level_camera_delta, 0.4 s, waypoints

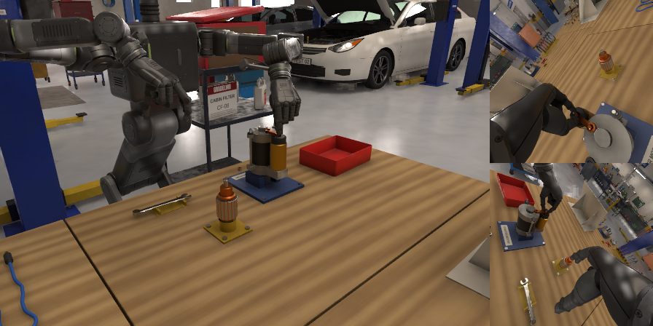R -198 231 871, 0 100 0, 97 0 -23, 94, tips 15 -8 124, 24 101 126, 7 102 125, -10 40 66, -21 39 59. L 91 311 991, -1 100 0, -15 0 99, 1, tips 14 -36 124, 17 -59 126, 7 -44 64, -10 -41 57, -22 -41 52. Base. Camera 1312, -1 39 92, 100 2 0

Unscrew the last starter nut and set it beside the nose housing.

R500500500500500500501t500500500i500500500m500500500r500500500l500500500 L500499499501406499499t505487496i501518493m500500500r500500500l500500500 B500500500
